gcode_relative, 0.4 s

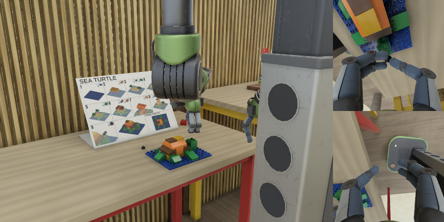R 241 -161 77, -1 0 -100, -98 -18 1, 42, tips 0 -30 145, 12 30 147, -12 29 146. L 425 -6 75, -1 0 -100, 97 -24 -1, 3, tips 0 10 128, 12 -9 130, -12 -9 130. Base. Camera -451 475 438, 88 -38 -27, -40 -92 -1

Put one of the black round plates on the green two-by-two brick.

T1 G91 G1 X0.0 Y0.0 Z0.0 A0.0 B0.0 C0.0 S42.8
T2 G91 G1 X0.9 Y0.1 Z-16.0 A0.0 B0.0 C0.0 S0.0
